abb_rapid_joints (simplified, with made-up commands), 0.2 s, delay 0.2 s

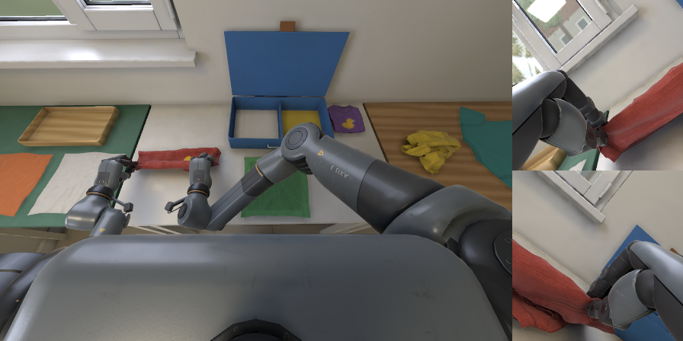R joints 71 -7 -119 84 2 -107 133, 428 192 71, 67 0 -74, 74 1 67, 0, tips 15 37 124, 24 51 125, 6 52 125, -13 48 121. L joints -40 35 5 110 10 9 24, 424 463 64, 67 2 -74, -74 -1 -67, 0, tips 15 -38 124, 24 -51 125, 6 -53 125, -13 -48 121. Torso joints 671. Base. Head 0 63. Camera 113 0 625, 45 0 -89, 0 -100 0
T_ROB_R: MoveAbsJ [71.1,-6.9,-118.6,84.4,1.9,-106.5,132.9], v10, fine, tool0;
T_ROB_R: g_MoveTo 0.0;
T_ROB_R: Set_thumb [14.6,37.0,123.6];
T_ROB_R: Set_index [23.8,50.7,125.0];
T_ROB_R: Set_middle [5.6,52.4,125.2];
T_ROB_R: Set_ring [-12.6,47.8,121.0];
T_ROB_L: MoveAbsJ [-40.3,34.7,5.5,110.2,10.5,8.5,24.2], v10, fine, tool0;
T_ROB_L: g_MoveTo 0.0;
T_ROB_L: Set_thumb [14.5,-38.2,124.1];
T_ROB_L: Set_index [23.8,-51.2,125.1];
T_ROB_L: Set_middle [5.6,-52.7,125.4];
T_ROB_L: Set_ring [-12.6,-47.8,121.1];
Set_torso [670.9];
Set_base [0.0,0.0,0.0];
Set_head [-0.1,63.0];

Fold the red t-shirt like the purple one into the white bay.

T_ROB_R: MoveAbsJ [61.5,-8.0,-118.5,78.9,-6.6,-106.0,129.9], v200, fine, tool0;
T_ROB_R: Set_thumb [20.8,69.4,108.3];
T_ROB_R: Set_index [21.8,30.4,115.2];
T_ROB_R: Set_middle [5.6,41.9,119.8];
T_ROB_R: Set_ring [-13.1,48.4,121.0];
T_ROB_L: MoveAbsJ [-41.1,33.3,4.1,107.2,10.2,12.5,22.7], v80, fine, tool0;
T_ROB_L: g_MoveTo 0.3;
T_ROB_L: Set_thumb [21.1,-72.0,108.4];
T_ROB_L: Set_index [21.8,-31.1,116.1];
T_ROB_L: Set_middle [5.6,-42.2,120.0];
T_ROB_L: Set_ring [-12.7,-47.7,121.1];
